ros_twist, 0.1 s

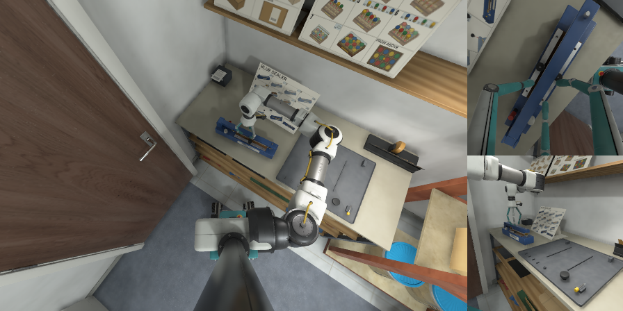R 567 -102 135, 3 -4 -100, -87 50 -5, 55, tips 0 -34 199, 29 17 199, -29 17 200. Base. Camera 47 -8 1100, 36 -1 -93, -3 -100 0

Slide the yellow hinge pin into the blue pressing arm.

twist: {linear: {x: -0.011, y: -0.054, z: 0.028}, angular: {x: 0.01, y: 0.01, z: -0.04}}
gripper: {position: 0.053}
thumb: {thumb_x: 0.000, thumb_y: 0.031, thumb_z: 0.003}
index: {index_x: -0.022, index_y: -0.016, index_z: 0.000}
middle: {middle_x: 0.025, middle_y: -0.014, middle_z: 0.000}
cmd_vel: {linear: {x: 0.000, y: 0.000}, angular: {z: 0.00}}
